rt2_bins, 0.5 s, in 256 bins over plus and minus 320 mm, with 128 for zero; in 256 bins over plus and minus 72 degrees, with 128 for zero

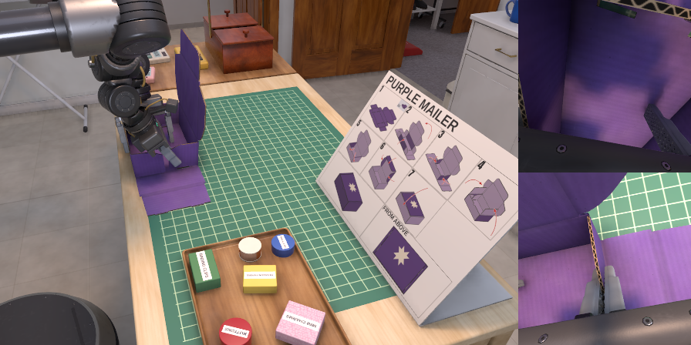R 525 -144 33, 47 -8 -88, -17 -99 0, 3. L 504 -6 15, -1 -26 -97, 99 -13 2, 110. Base. Camera 259 -1010 624, 41 70 -58, 86 -50 0

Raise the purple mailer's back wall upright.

0 128 128 122 128 128 126 245 126 129 135 128 128 127 9 128 128 128
